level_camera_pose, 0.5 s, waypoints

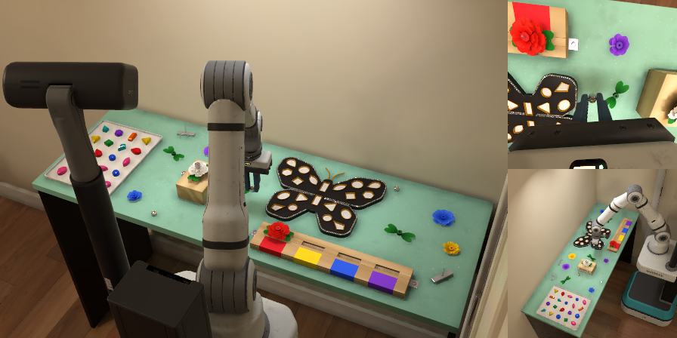R -68 1191 1279, 0 100 1, -96 0 27, 16. Base. Camera 1267, -4 66 75, 100 5 0
R483798570500600501404500527016 B500500500

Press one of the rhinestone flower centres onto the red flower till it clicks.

R496793543501600500404501527008
